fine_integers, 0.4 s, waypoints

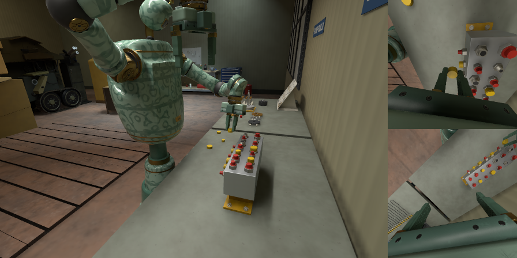R 382 -333 1383, 0 0 -100, 42 91 0, 110. L 405 33 1064, -8 -21 -97, 96 -27 -2, 23. Base. Camera 588 -859 1395, -36 87 -34, 93 37 -4
38231,-33255,138265,6783,30651,23,11000,40540,3297,106419,23886,18195,-2876,2280,0,0,0

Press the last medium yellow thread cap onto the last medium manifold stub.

38242,-33269,138256,6783,30656,21,11000,46875,6159,107761,23807,18111,-2765,41,13,-5,2
